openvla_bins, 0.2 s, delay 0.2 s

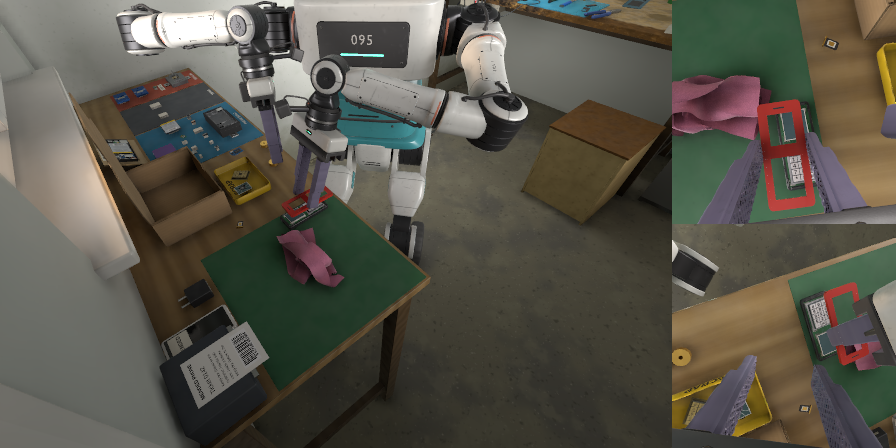R -137 -167 786, 12 84 54, 15 52 -84, 60. L -67 -64 755, -22 79 58, -59 -58 56, 47. Base. Camera 584, -7 -66 -74

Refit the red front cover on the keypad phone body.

127 128 128 128 128 128 120 128 132 134 128 128 128 77 128 128 128
